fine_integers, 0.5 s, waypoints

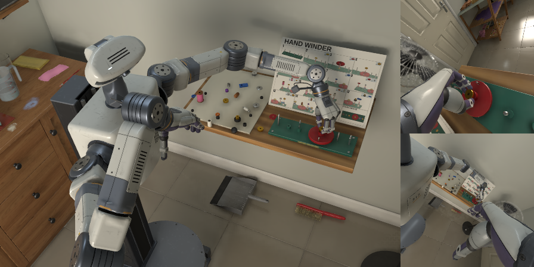R 299 -117 458, -1 0 -100, 18 98 0, 96, tips 15 -12 123, 21 106 124, 4 106 125, -13 107 122, -28 104 102. L 626 453 62, 0 0 -100, -69 72 0, 18, tips 15 -30 124, 24 -63 125, 6 -62 125, -10 -42 56, -22 -41 51. Base. Camera 681 -744 1186, -32 64 -70, 93 36 -9
29937,-11725,45789,-2901,-31216,42,9600,1497,-1203,12307,2108,10565,12424,398,10633,12532,-1252,10668,12163,-2812,10436,10222,62637,45326,6225,-11649,29163,70,1800,1452,-2968,12426,2394,-6309,12535,557,-6227,12510,-1020,-4221,5623,-2179,-4144,5084,0,0,0

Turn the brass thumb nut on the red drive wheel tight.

29909,-11795,45778,-2903,-31213,34,9600,1492,-1200,12307,2112,10562,12425,393,10631,12533,-1256,10666,12164,-2815,10434,10224,62564,45254,6291,-3890,31139,-37,2175,1468,-2702,12413,2412,-6591,12540,569,-6517,12538,-1058,-4251,5589,-2146,-4145,5074,-5,-1,4
